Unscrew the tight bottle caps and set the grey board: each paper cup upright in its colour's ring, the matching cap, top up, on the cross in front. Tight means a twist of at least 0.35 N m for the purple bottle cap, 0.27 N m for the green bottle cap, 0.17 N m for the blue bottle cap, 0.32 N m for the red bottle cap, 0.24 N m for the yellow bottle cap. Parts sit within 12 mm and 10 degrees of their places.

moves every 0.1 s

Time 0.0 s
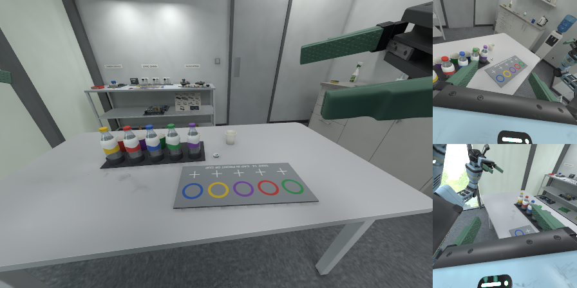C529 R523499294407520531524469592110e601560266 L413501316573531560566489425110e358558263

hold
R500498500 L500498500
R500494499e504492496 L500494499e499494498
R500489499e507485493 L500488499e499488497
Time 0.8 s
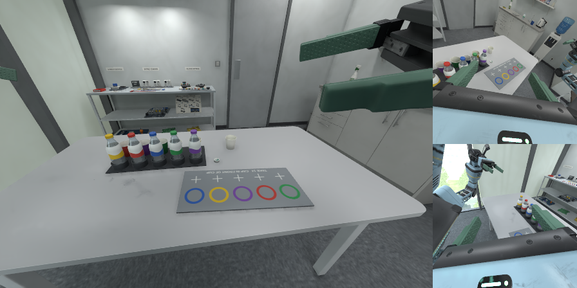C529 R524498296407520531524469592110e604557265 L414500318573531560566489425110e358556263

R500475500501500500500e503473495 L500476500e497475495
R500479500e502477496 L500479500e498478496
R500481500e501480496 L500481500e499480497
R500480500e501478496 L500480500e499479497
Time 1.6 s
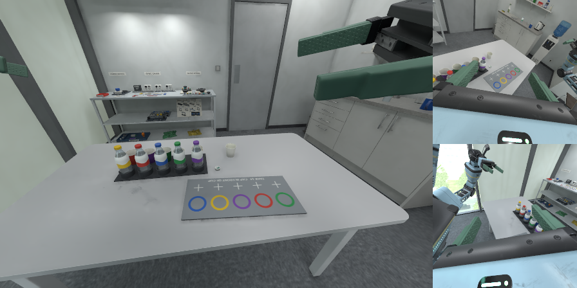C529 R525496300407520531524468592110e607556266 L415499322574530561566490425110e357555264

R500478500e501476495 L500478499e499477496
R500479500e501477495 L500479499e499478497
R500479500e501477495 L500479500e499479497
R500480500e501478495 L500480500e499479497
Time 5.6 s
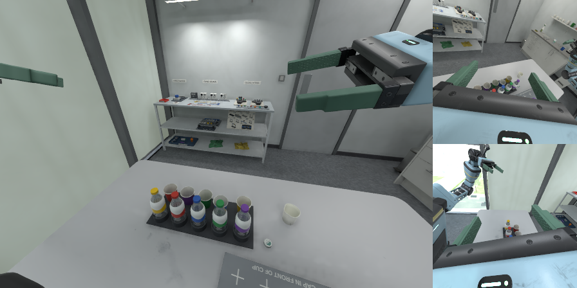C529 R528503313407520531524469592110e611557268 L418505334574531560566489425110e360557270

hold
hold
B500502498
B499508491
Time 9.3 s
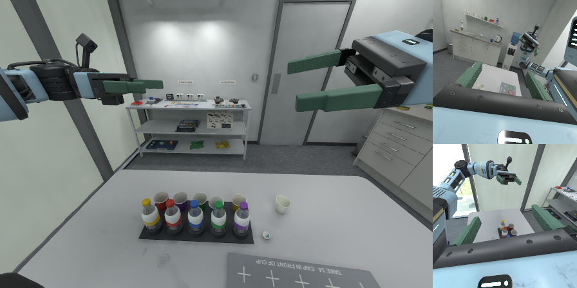C529 R528503313407520531524469592110e611557269 L468509341600502492492494400093e374510279

L557504509500525489500e566483559
L558505509499525488496e568502560
L557510509498522488500e562523556
R499502501498500500496 L555515508497516488496e551539548
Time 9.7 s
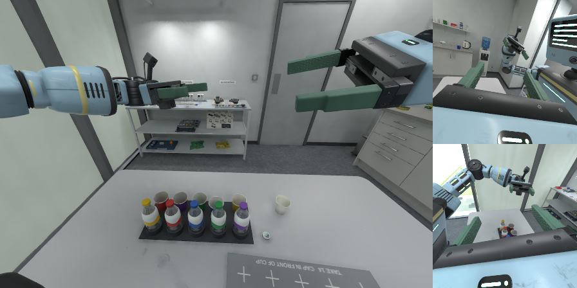C529 R528503313407520531524469592110e611557269 L492511345589485457456498410085e402510304

R499512503489503499500 L551525506495506488500e533545535
R498521506479506499494 L546531504495496488500e518538521
R497533510469510499500 L537539502496484490500e497533510
R497540512463513498493 L527543499498475491497e481530502
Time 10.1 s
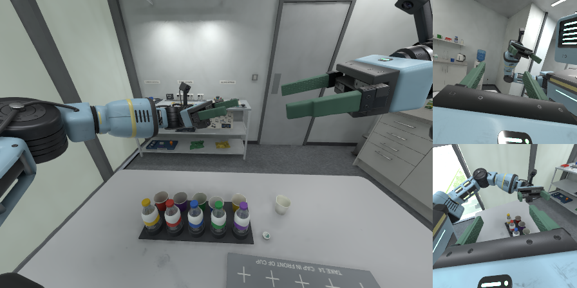C529 R528512315410530532532496595100e612557268 L512523347586467461459500409081e411527314

R497542513462516498500 L515541498499470493500
R498542513463517498493 L508540496499469495500
R498538512467517498500 L503535496499472497500
R499533510471517498500 L500530496500476498500
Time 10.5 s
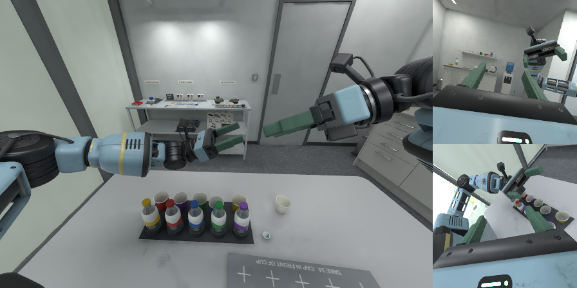C529 R527529321418549531553542573086e613556267 L517540346591458501501500400078e400542313

R499529509475516498500 L499519497501484499500
R499518506485510499500 L499509499501493500500
R499506502495504499500
hold
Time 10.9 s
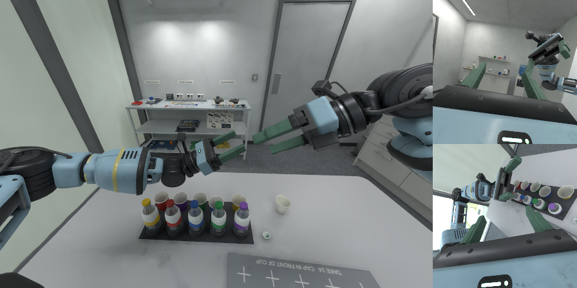C529 R526537324424558530564557552086e613555268 L517545345589457514516500401078e398548312

R500500499500500500500
hold
hold
L499501500500500501500
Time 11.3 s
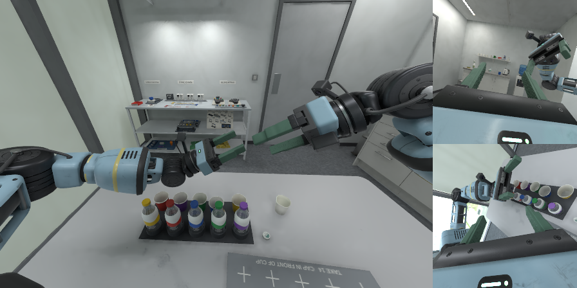C529 R526537324424558530564557552086e613555268 L517545345589457514515500401078e398548312

L497502501500499503500e496493498
L496503502501499505500e496490498
L494504503501499506500e493490496
L492505505501499507500e492490495
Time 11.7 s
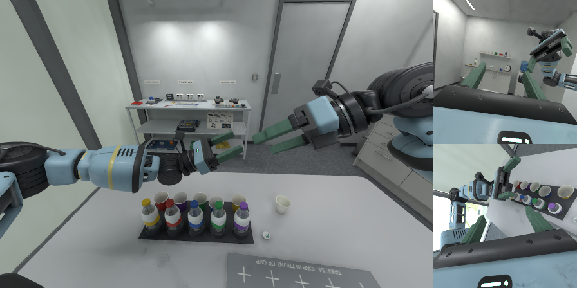C529 R526537323424558530564557552086e613555268 L515546346592463515517502401078e396545311

L490506506502498508500e491488494
L488508507502497509500e490488493
L485508509501496511500e488487491
L481509510501496512500e486486489
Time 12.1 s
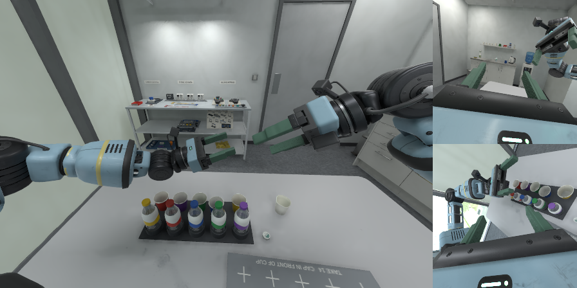C529 R526537324424558530564557552086e613555267 L511549348595473517519507402078e391540307

R500500500 L478510511501495512500e484486487
L474510513501493512500e485484486
L470510515500492513500
L467511516500491513500
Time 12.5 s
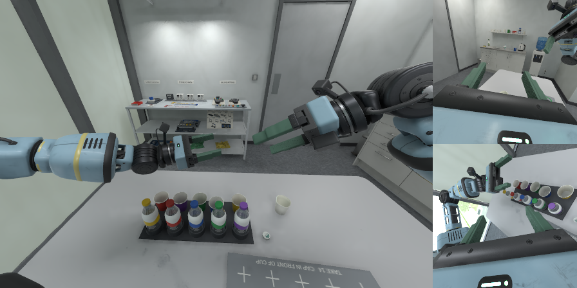C529 R526537324424558530564557552086e613555268 L499554355596493527528513405078e384533301

L463511517499490513500
L459511517499489513500e481489478
L456510516498487512500e481490476
L454510515497486511500
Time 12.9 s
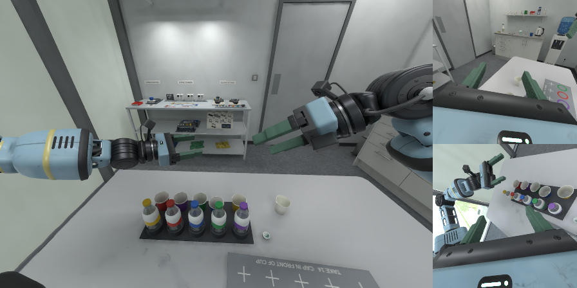C529 R526538324424558530564557552086e613555268 L482559362590511543540518410078e375530292

L451513514496485510500
L450509513497485508500
L450512511496485508500
L451513509495484507500
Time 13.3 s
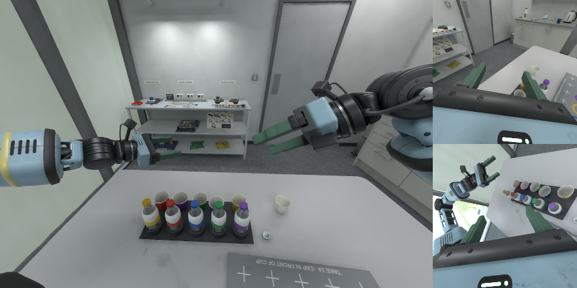C529 R526538324424558530564557552086e613555268 L461564368576525560557520420078e367530281

L453513507495484505500
L456515505495484503500e485518478
L460516503495485502500e489518482
L464517502495485501500e491520484
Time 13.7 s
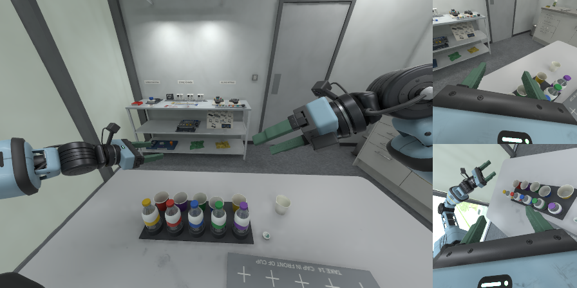C529 R526538324424558530564557552086e613555268 L441570370558533574573518434078e361536272

L469516500495486501500e492522484
L475518499494486500500e493526489
L481517499495487499500e496525492
L486518498495489498500e498525495
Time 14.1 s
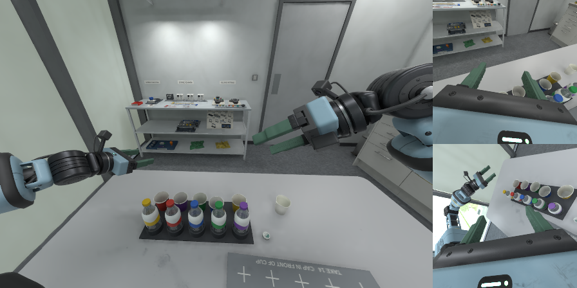C529 R526537324424558530564557552086e613555268 L430577371542539582585513450078e358547267

Re499501501 L492515498496490498500e500525498
L497514499496490498500e503526503
L503513499497491497500e504527504
L508514499497492497500e506527507
